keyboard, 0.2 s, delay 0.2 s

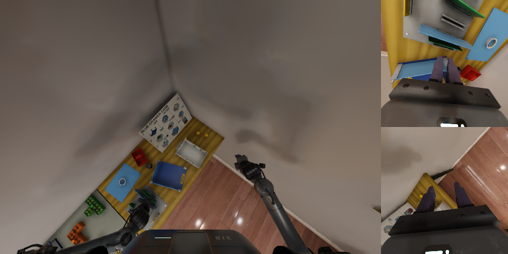R 311 847 100, 9 93 36, 26 33 -91, 48. L -264 896 -132, -15 96 22, -87 -23 43, 13. Base. Head 0 69. Camera 1845, 0 93 36, 100 0 0

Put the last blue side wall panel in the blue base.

L> a7 f4 s8 i6 q22 l2
